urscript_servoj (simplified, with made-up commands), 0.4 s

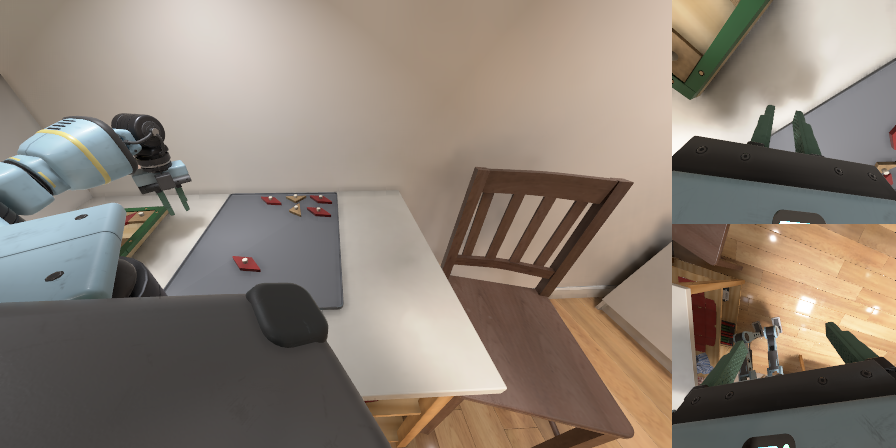R joints 151 58 -76 117 -59 114 -112, 385 -276 276, 0 0 -100, 0 -100 0, 110. L joints 124 128 -83 86 -90 97 -123, 108 759 81, 0 -1 -100, 99 15 0, 27. Torso joints 293. Base. Head 57 37. Camera 195 73 428, 43 67 -60, 84 -54 0
right: servoj([2.6351, 1.0184, -1.3334, 2.0476, -1.0213, 1.9920, -1.9613])
right: rq_move(0)
left: servoj([2.1588, 2.2293, -1.4443, 1.4951, -1.5721, 1.6960, -2.1554])
left: rq_move(193)
set_torso([0.293])
set_base([0.000, 0.000, 0.0000])
set_head([0.9994, 0.6493])

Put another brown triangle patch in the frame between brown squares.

left: servoj([2.1519, 2.0045, -1.4338, 1.4335, -1.5735, 1.6978, -2.1827])
set_base([0.000, 0.000, 0.0001])
